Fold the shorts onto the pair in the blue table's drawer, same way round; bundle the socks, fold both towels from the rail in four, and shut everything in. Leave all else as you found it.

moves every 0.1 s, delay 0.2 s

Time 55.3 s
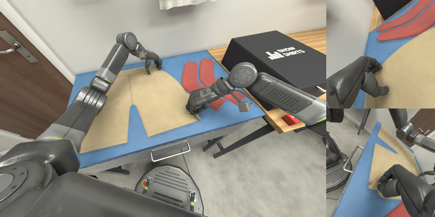C556 R535607315500600500400500499000t514546622i516559626m503555625r487551622l473552609e616567267 L485607393502600502416503445054t515486624i521419625m504416625r488419622l473417609e429583315 E515548

Lt500496500i500504500m500505500r500506500
Lt500501500i500500501m500502500r500503500
Lt499506501i500497501m500499500r500498500l500498500
Lt499509501i500495500m500498500r500495500l500495500
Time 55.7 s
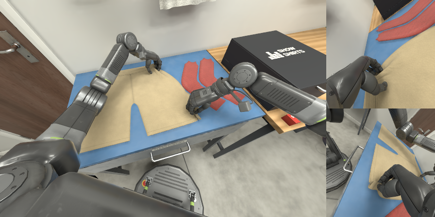C556 R535607315500600500400500499000t514546622i516559626m503555625r487551622l473552609e616567267 L485608392502600502416503445038t516476624i521426625m504422625r488425622l473423609e429583315 E515548

Lt499509501i500495500
Lt500508501
Lt500507500
Lt500506500
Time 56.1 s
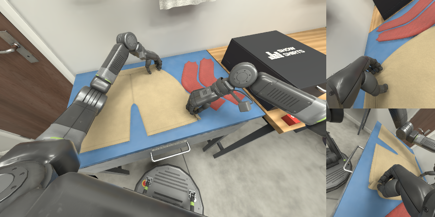C556 R535607315500600500400500499000t514546622i516559626m503555625r487551622l473552609e616567267 L485607393502600502416503445048t515483624i521421625m504421625r488420622l473418609e429583315 E515548

Lt500501500i500502500m500502500r500502500l500502500
Lt501494500m500501500r500505500l500506500
Lt501488499i500505500m500502500l500505500
Lt501482497i500508499m500503499
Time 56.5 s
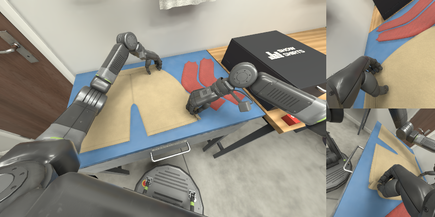C556 R535607315500600500400500499000t514546622i516559626m503555625r487551622l473552609e616567267 L485607393502600502416503445050t515486624i521421625m504421625r488421622l473419609e429583315 E515548

Lt501482496i500510498m500505499r500503500l500502500
Lt501487498m500505500r500504500l500504500
Lt500494499m500504500r500505500l500505500
Lt500500501i500502500m500503500r500505500l500505500
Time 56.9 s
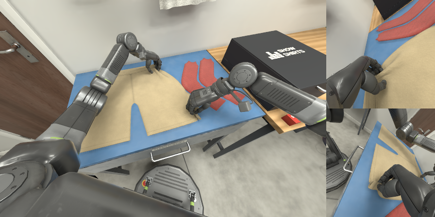C556 R535607315500600500400500499000t514546622i516559626m503555625r487551622l473552609e616567267 L485608392502600502416503445029t516471622i521429625m504425624r488425622l473424609e429583315 E515548

Lt499502501m500503500r500505500l500504500
Lt500502501i500501501l500503500
Lt500500501i500502500m500502500r500503500l500503500
Lt500494499i500505500m500503500
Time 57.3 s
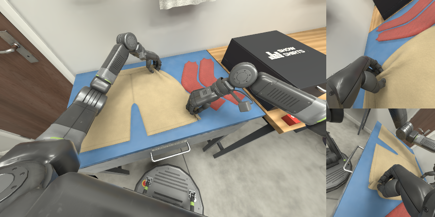C556 R535607315500600500400500499000t514546622i516559626m503555625r487551622l473552609e616567267 L485608392502600502416503445020t516466622i521432624m504430624r488432622l472430609e429583315 E515548

Lt501491498i500507499m500504500r500502500l500502500
Lt501487495i500508498m500506499r500503500l500502500
Lt501487495i500509498m500506499r500504500l500503500
Lm500505499l500503500
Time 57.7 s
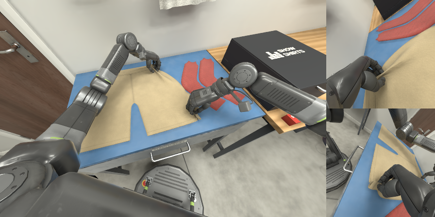C556 R535607315500600500400500499000t514546622i516559626m503555625r487551622l473552609e616567267 L485608392502600502416503445010t516460621i521438624m504433624r488435622l472433609e429583315 E515548

Lt501490496i499508498m500504499r500503500l500503500
Lt502486494i499510497m500505499l500503500
Lt502484493i499512496m500506499r500502500
Lt502482491i499513495m500506498r500502500l500502500
Lt502481491i499514495m500506498r500503499l500502500
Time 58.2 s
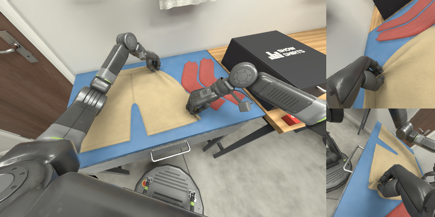C556 R535607315500600500400500499000t514546622i516559626m503555625r487551622l473552609e616567267 L485608392502600502416503445002t516456620i521440624m504438623r488439622l472437609e429583315 E515548

Li500515495m500506498l500502500
Lt503480490
Li500516494m500506498r500502500l501502500
Lt503479490i499517494m500507498r500503500
